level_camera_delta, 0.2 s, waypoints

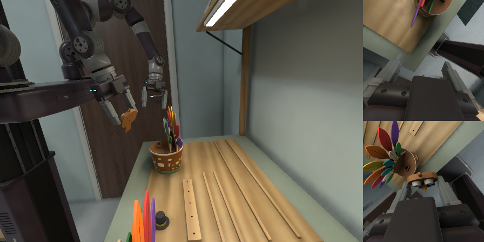R -193 136 541, 25 96 14, -55 26 -79, 63. L -147 171 842, -10 94 -32, -84 -25 -47, 94. Base. Camera 413, -2 30 96, 100 6 0

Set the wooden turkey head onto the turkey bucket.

R500501505499490497490 L500500500 B500500500
